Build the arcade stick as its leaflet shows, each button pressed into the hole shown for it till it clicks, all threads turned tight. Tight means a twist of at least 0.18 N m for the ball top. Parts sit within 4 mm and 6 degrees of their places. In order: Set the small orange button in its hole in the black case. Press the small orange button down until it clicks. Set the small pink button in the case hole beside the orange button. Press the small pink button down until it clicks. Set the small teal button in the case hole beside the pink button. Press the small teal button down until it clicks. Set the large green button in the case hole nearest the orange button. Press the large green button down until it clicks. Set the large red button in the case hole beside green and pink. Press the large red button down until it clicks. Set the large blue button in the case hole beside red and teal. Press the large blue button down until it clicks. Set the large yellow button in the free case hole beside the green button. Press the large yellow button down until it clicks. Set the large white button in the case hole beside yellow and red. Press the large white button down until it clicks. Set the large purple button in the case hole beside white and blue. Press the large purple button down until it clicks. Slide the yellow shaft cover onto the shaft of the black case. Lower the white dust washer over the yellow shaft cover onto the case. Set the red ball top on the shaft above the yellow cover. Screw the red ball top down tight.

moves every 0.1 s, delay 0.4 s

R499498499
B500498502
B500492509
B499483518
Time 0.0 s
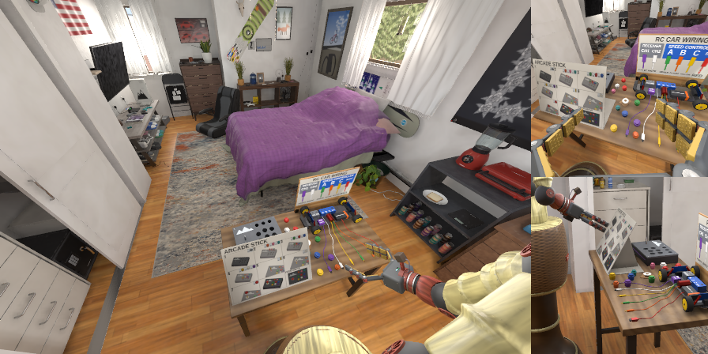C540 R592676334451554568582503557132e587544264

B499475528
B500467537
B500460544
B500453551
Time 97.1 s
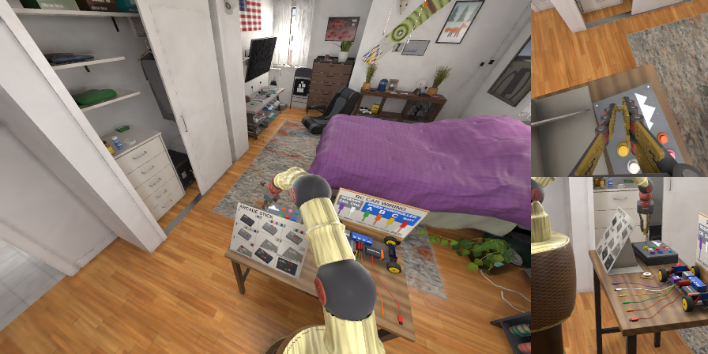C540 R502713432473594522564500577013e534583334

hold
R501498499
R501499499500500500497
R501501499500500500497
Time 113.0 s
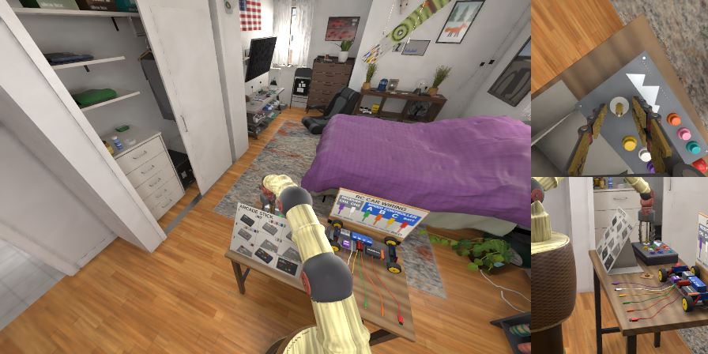C541 R504731431500600500581500559052e525605343

R520461497500502500500
R538477494500504500500
R551493492500505500500
R555500493500506500500
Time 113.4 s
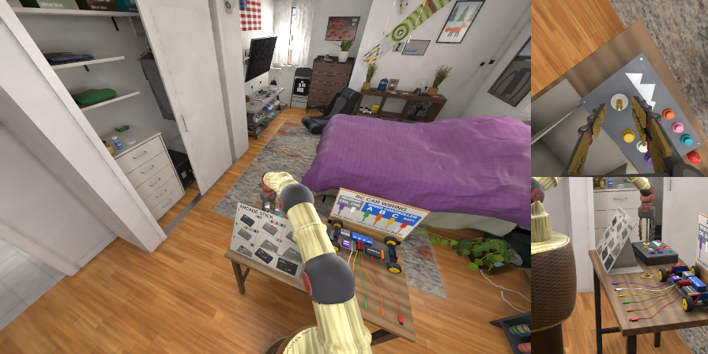C541 R506721431500600500581500559052e526598341

R555502493500506500500
R554502492499505500500
R554502492500505500500
R554502492500505500500
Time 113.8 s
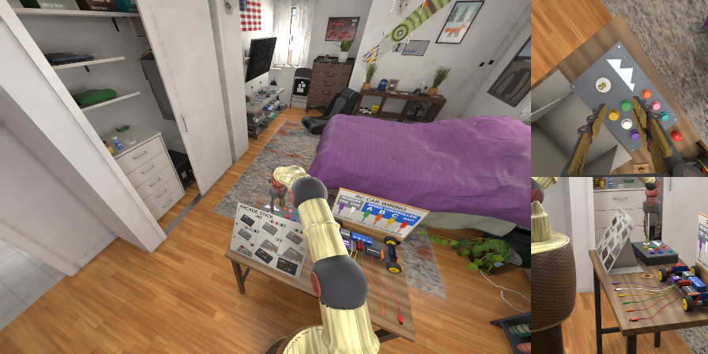C541 R524716429500600501584500554058e535590339

R555502492500505499500
R555502492500506499500
R554504493500506500500
R553507492500506500500
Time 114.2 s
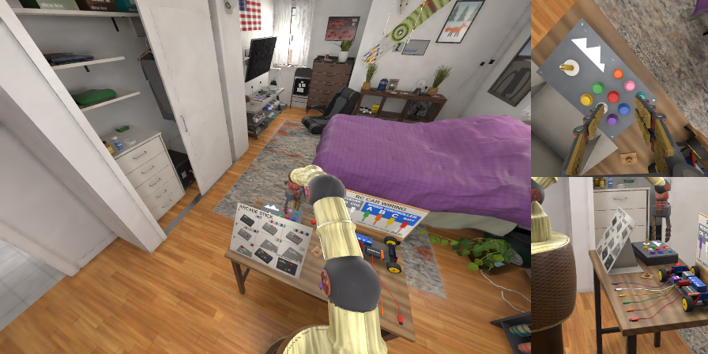C541 R546718426499600500588500547062e547588338

R547514493500504499500
R537522494500503499500
R524525496
R513521497
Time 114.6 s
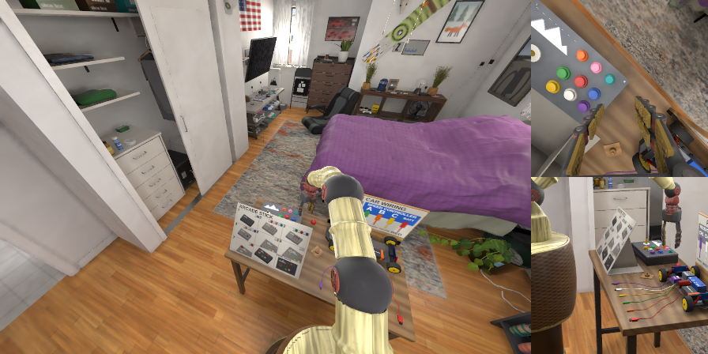C541 R568720423499600500592501539062e559589338

R506512499
hold
hold
hold
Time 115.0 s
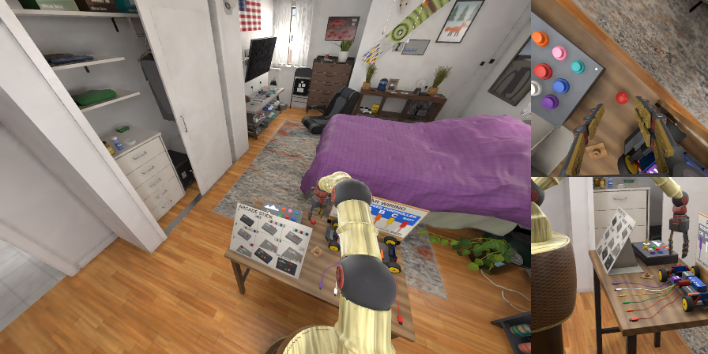C541 R579730422500600500593501537062e565595340

hold
hold
hold
R499498499
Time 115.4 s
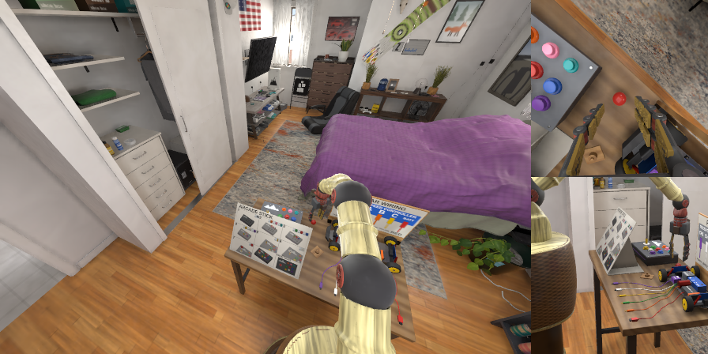C541 R580731422500600500593500537062e565596340

R498498499
hold
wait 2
R501506500500500500486
R501515500
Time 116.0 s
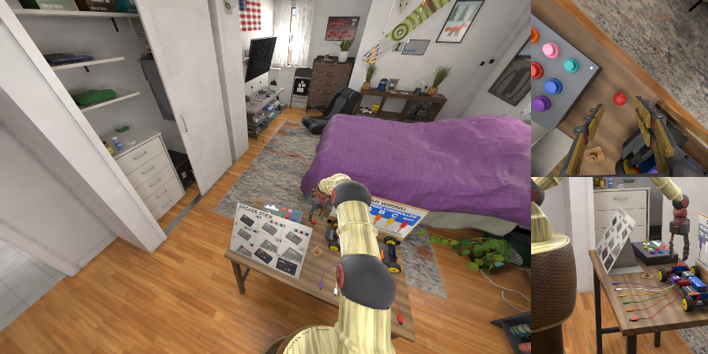C541 R579731422500600500593500537062e565596340

R500522500
R500521501
R500517499
R500513499501500500471
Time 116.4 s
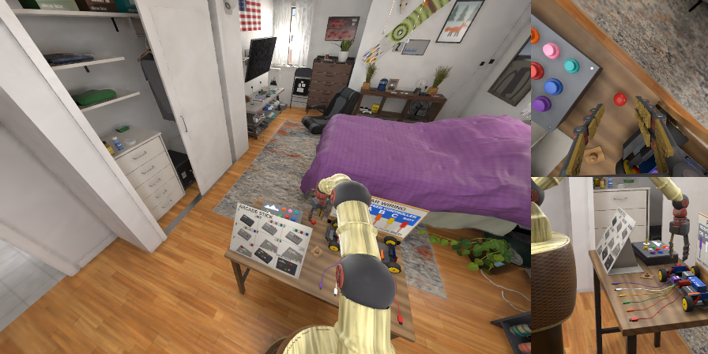C540 R580733422500600500593500537062e566599341

R500506499
R500502499
hold
hold
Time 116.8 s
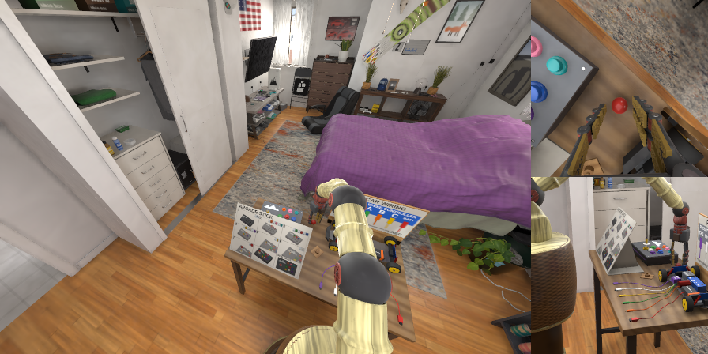C541 R580742422500600500593500537045e566605343

R497489499500500500495
R493478500500498500500
R484464503500489500500
R474460503499478500500
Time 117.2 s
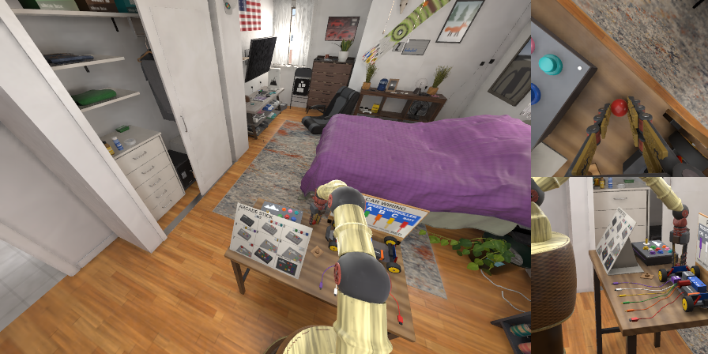C541 R580744423500600500593500537032e566606343

R463460506500463499500
R456467508500452499500
R450475509500448500500
R448482509499447500500
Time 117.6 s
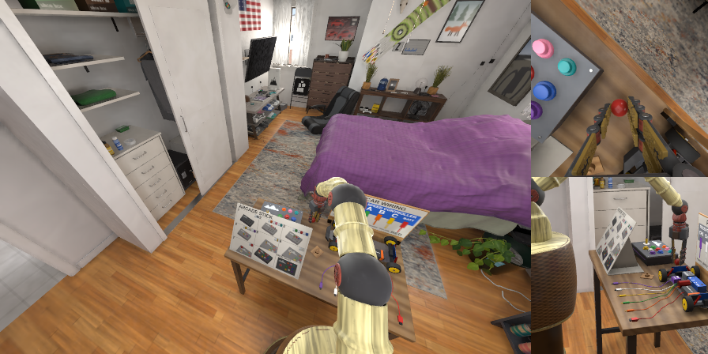C541 R575734423500600500589500546032e562597341

R446487509499447500500
R446489510500446500500
R446490509500446500500
R446490508500447501500
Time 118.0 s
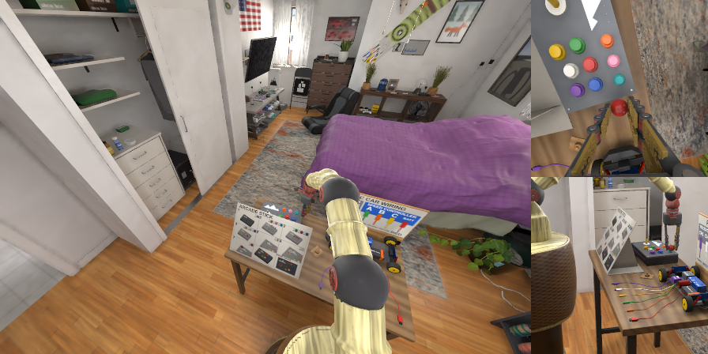C541 R557722427501600500539499592032e551592340

R446490507500447501500
R447491505500447501500
R449493499501446500500
R454496494501448500500
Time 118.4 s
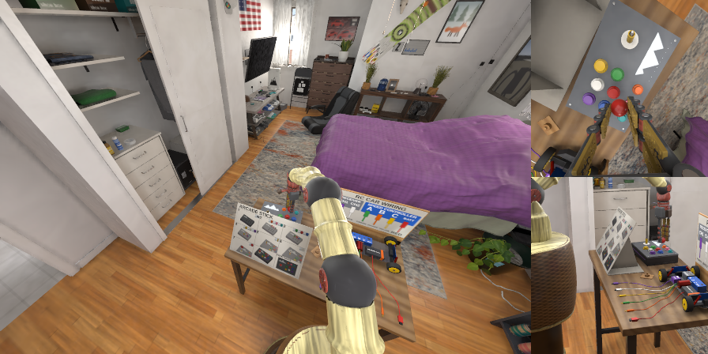C541 R534718431501600500463501593032e539594341

R466498493500457500500
R479500494500466500500
R491502496500463501500
R498499499500456501500
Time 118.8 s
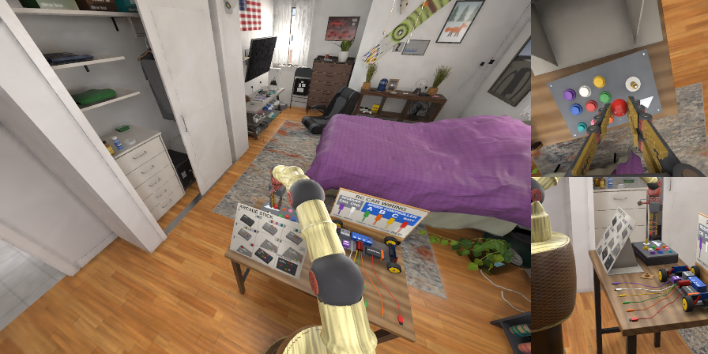C541 R512716433501600500408501540032e528596340

R501498499500452500500
R501498499500451500500
R501498498500450499500
R501497499501450499500
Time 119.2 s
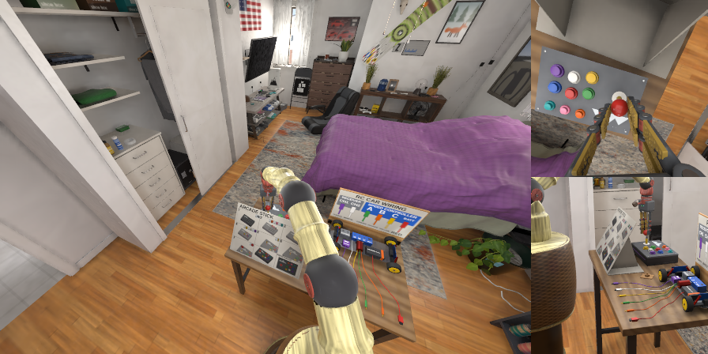C541 R504716431500600500401500484032e526596340

R501498499501450500500
R501498499500450500500
R501498498500450500500
R501498499500450500500
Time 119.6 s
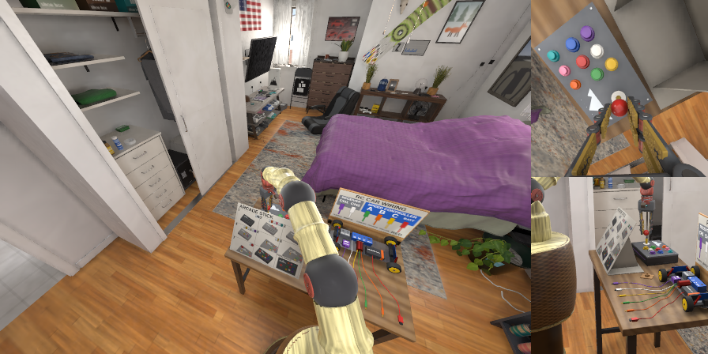C541 R504716431500600500436500423032e525596340

R501498499500450500500
R501498499500450499500
R501497499501450499500
R501497498501454500500
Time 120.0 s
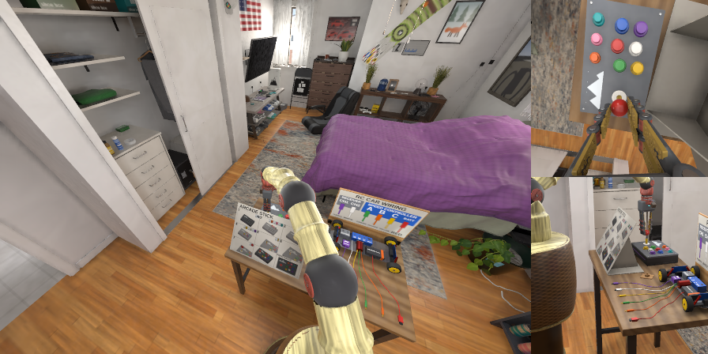C541 R504716431500600500504500400032e525597340

R501498498500471500500
R501498498500489500500
R501499499
R501498499
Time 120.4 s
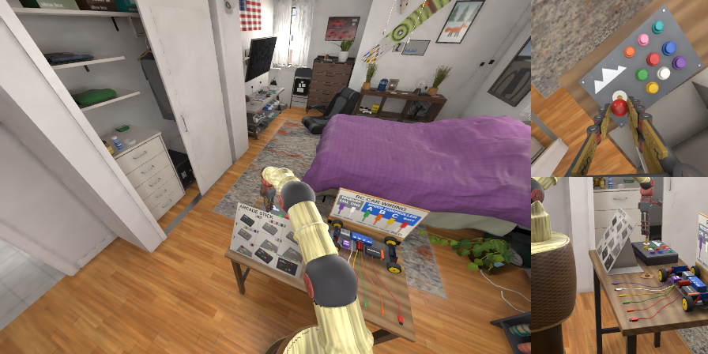C541 R504716431501600500569500427032e525596340

hold
hold
R502497498500499500500
hold
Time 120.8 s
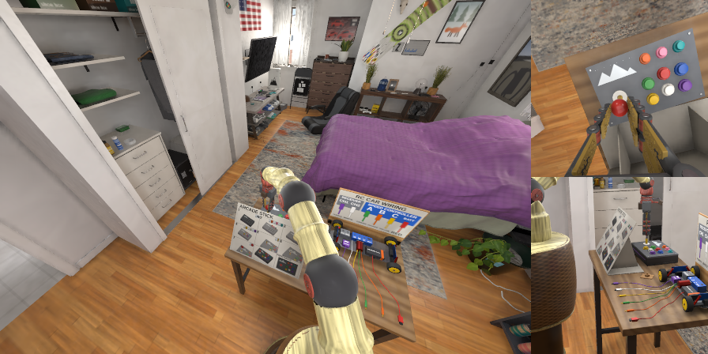C541 R504716431500600500580500440032e525597340

R502497498
hold
hold
hold
R501502499
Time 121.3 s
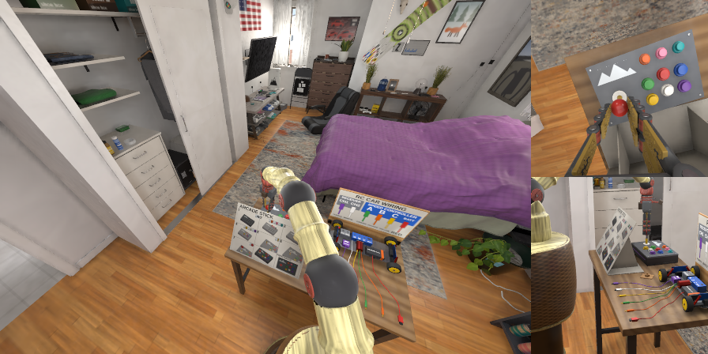C541 R504716431501600500581500441032e525596340

R500506499
R500507499
R501505499
R501504499
R501503498
R501501499
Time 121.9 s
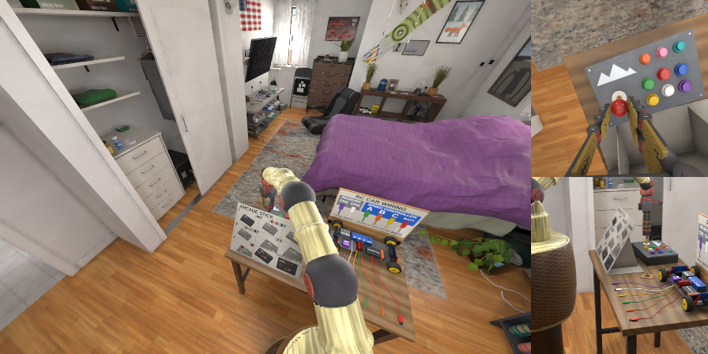C541 R504718431501600500581499441032e525598341

hold
hold
R501499499500522501490
R501499499500544501500
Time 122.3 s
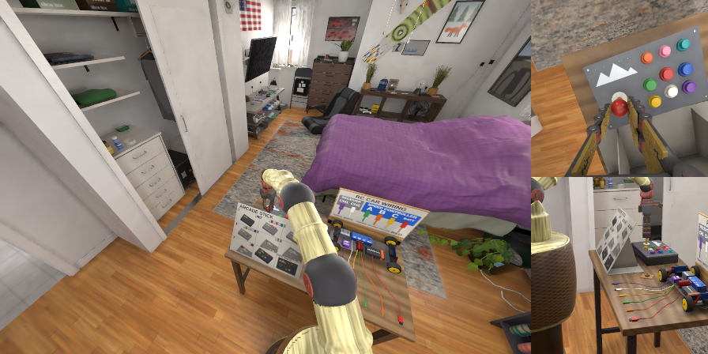C541 R504720431501600500581499441032e525599341

R501499499500554501500
R501499498501554501500
R502499498500554501500
R502499498500555501500
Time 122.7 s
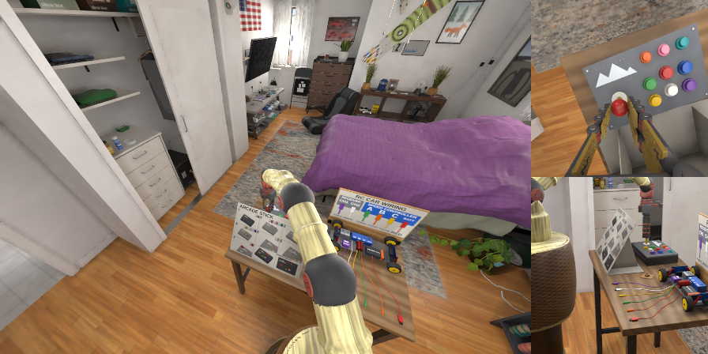C541 R504720432500600500567500426032e525599342

R502499498500555500500
R502499497500554500500
R502499497500554501500
R501499497500554501500
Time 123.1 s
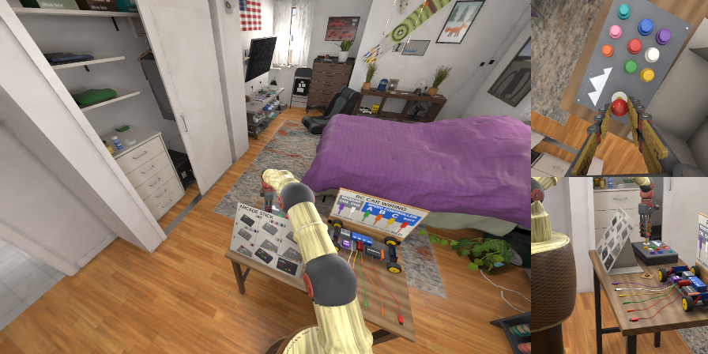C541 R504720432500600500495500400032e525599341

R501499496500555501500
R501499496499555501500
R501499496499554501500
R501499496499554501500
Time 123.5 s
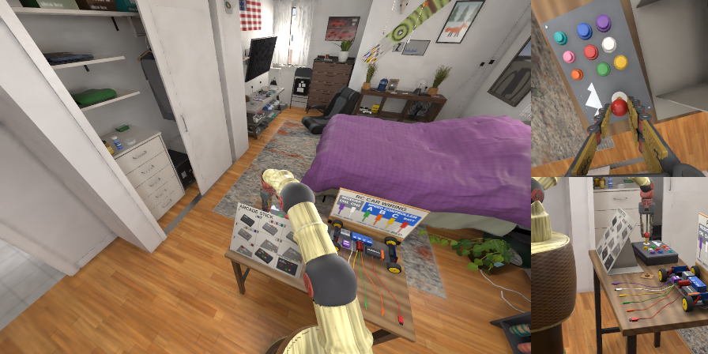C541 R504720432500600501425501433032e525599341

R500499496499554502500
R500499496500554502500
R500499496500555502500
R499499496500555502500
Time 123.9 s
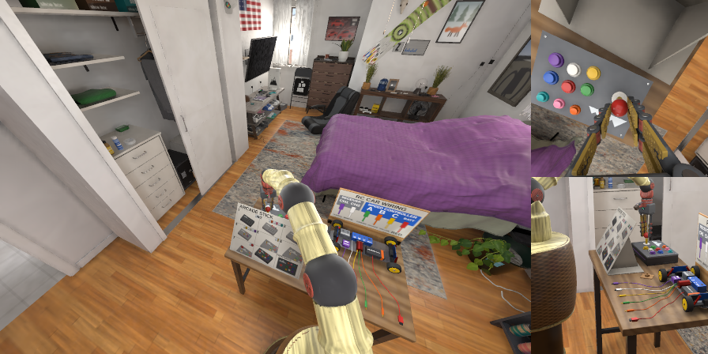C541 R504720432501600501400501506032e525599341

R499499496500554502500
R499499497500554502500
R499499497501554502500
R499499497501554501500
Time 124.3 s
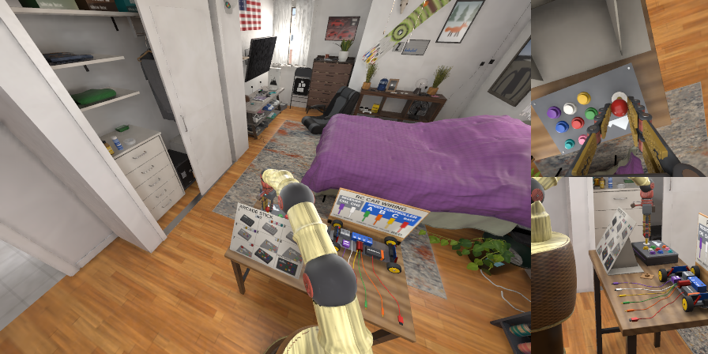C541 R504720431501600500434501575032e525599341

R499499498501554501500
R499499498501555501500
R499499498501555501500
R499499498501551501511
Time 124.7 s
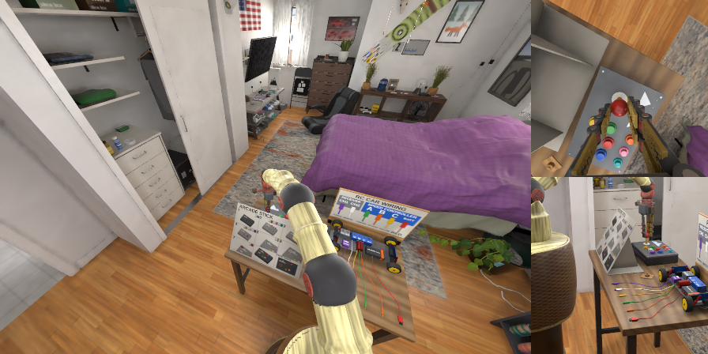C541 R504720431501600500507500600032e525600341

R499499499500532501500
R499498499500512500500
hold
hold
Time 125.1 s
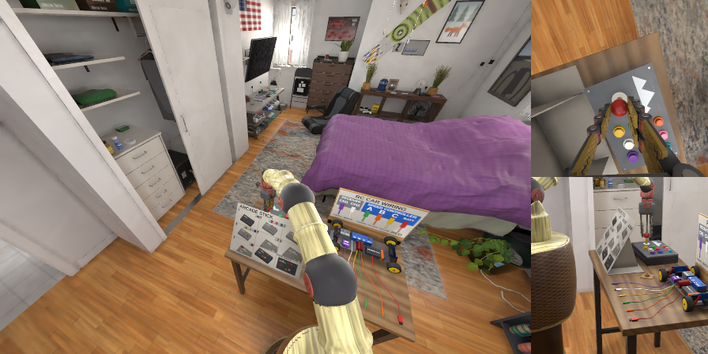C541 R504720431500600500575500566032e525599341

hold
R502498499501496501500
R501498499500478500500
R501498499500457500500
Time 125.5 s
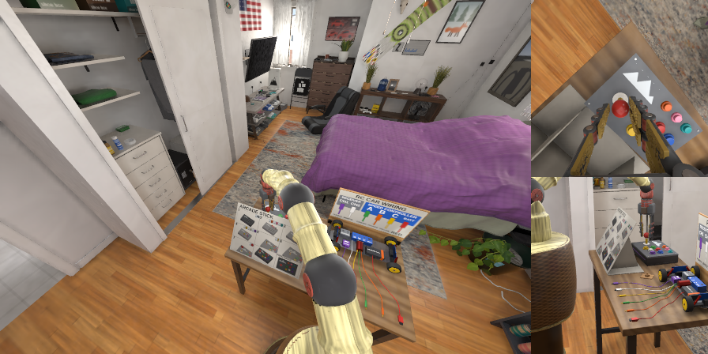C541 R504721431501600500587500550043e525599341

R500498499500446500500
R501498498500444500500
R501498498501444500500
R501498499501444500500
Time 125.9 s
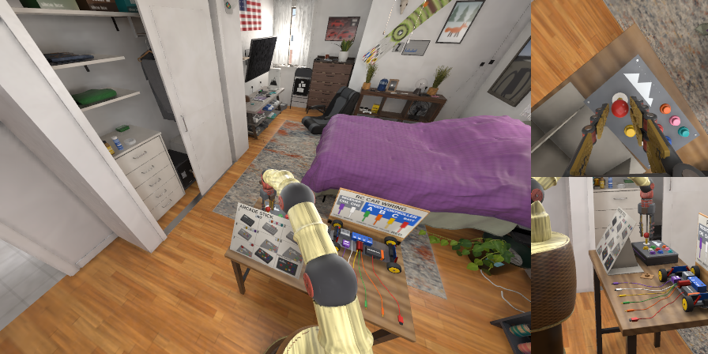C541 R504720431500600500574500567043e525600341

R501498499500444499500
R501498499500444499500
R501498499500444500500
R502498498500444500500
